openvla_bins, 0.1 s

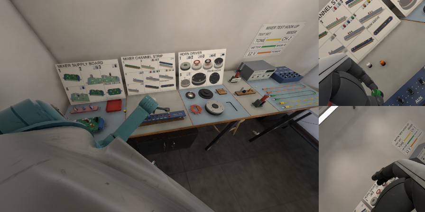R 478 60 200, -82 -50 29, 57 -64 51, 96, tips 15 -12 123, 21 106 124, 4 106 125. L -39 30 682, 2 61 79, 11 78 -61, 2, tips 16 -36 124, 16 -61 125, 7 -45 63. Base. Head 35 50. Camera 640, 0 -64 -77

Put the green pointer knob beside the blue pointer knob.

128 128 128 128 128 128 255 128 128 128 128 128 128 128 128 128 127 133 129 126 127 129 0 128 128 128 128 128 128 128 128 128 128 128 128 128 128
